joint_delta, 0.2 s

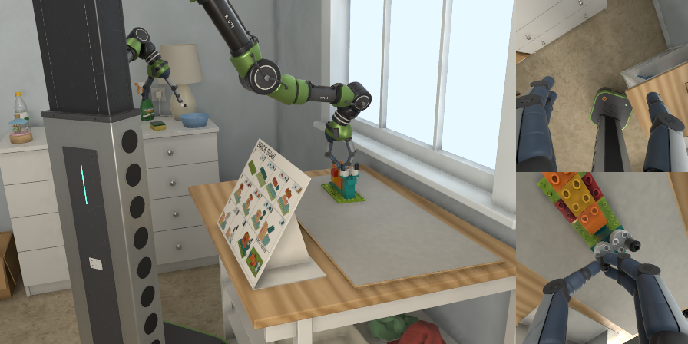R joints 42 23 58 22 -106 43, 459 -517 138, 1 -11 -99, 13 -99 11, 3, tips 0 -10 144, 12 11 146, -12 10 146. L joints 8 -2 122 37 -104 103, 475 221 331, 19 10 -98, 19 -98 -6, 126, tips 0 75 145, 12 -74 147, -12 -74 147. Torso joints 807. Base. Camera -1098 -1011 634, 84 44 -30, 45 -89 -4

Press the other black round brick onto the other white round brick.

R500499503500498500509t500492501i500507500m500507500 L500500501500499500500 B500500500
